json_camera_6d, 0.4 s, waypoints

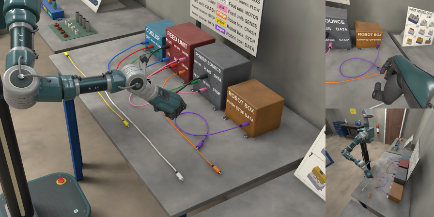R 22 12 1484, 3 55 84, 99 7 -9, 14, tips 17 27 107, 18 67 108, 7 44 74, -10 40 66, -21 40 59. Base. Camera 989, 0 -82 -57
{"arm": {"position": [0.022, 0.012, 1.484], "rotation": [0.104, -0.833, 0.543, 0.994, 0.069, -0.086], "gripper": 0.014, "thumb": [0.017, 0.027, 0.107], "index": [0.018, 0.067, 0.108], "middle": [0.007, 0.044, 0.074], "ring": [-0.010, 0.040, 0.066], "little": [-0.021, 0.040, 0.059]}, "base": [0.000, 0.000, 0.000]}

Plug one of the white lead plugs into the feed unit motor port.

{"arm": {"position": [0.032, 0.015, 1.492], "rotation": [0.105, -0.830, 0.548, 0.994, 0.067, -0.088], "gripper": 0.009, "thumb": [0.017, 0.031, 0.106], "index": [0.018, 0.063, 0.107], "middle": [0.007, 0.044, 0.074], "ring": [-0.010, 0.040, 0.066], "little": [-0.021, 0.040, 0.059]}, "base": [0.000, 0.000, 0.000]}
